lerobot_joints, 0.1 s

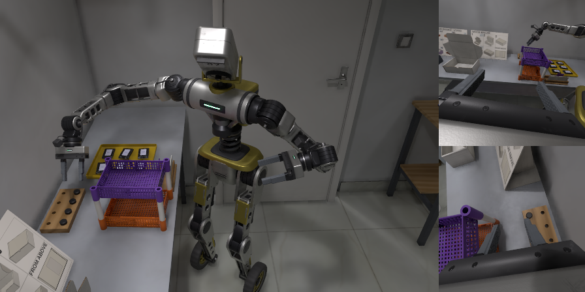R joints 58 68 -57 89 -90 60 -19, 542 -359 210, 48 32 -82, 55 -84 -1, 52. L joints -30 36 64 132 -55 83 -54, 274 310 345, 56 -79 -27, -83 -54 -14, 110. Torso joints 473. Base. Camera 1125 687 1070, -70 -45 -56, -54 84 -1
{"right_j1.pos": 58.2, "right_j2.pos": 68.4, "right_j3.pos": -56.9, "right_j4.pos": 89.2, "right_j5.pos": -89.8, "right_j6.pos": 59.6, "right_j7.pos": -18.7, "right_grip.pos": 47, "left_j1.pos": -30.4, "left_j2.pos": 35.7, "left_j3.pos": 64.4, "left_j4.pos": 132.0, "left_j5.pos": -55.5, "left_j6.pos": 82.9, "left_j7.pos": -53.6, "left_grip.pos": 100, "t1.pos": 473.0, "forward.pos": 0.0, "left.pos": 0.0, "turn_left.pos": 0.0}

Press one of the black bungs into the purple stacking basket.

{"right_j1.pos": 53.6, "right_j2.pos": 64.8, "right_j3.pos": -56.0, "right_j4.pos": 78.8, "right_j5.pos": -84.9, "right_j6.pos": 52.7, "right_j7.pos": -30.8, "right_grip.pos": 47, "left_j1.pos": -30.4, "left_j2.pos": 35.7, "left_j3.pos": 64.4, "left_j4.pos": 131.9, "left_j5.pos": -55.4, "left_j6.pos": 82.9, "left_j7.pos": -53.6, "left_grip.pos": 100, "t1.pos": 472.9, "forward.pos": 0.0, "left.pos": 0.0, "turn_left.pos": 0.0}
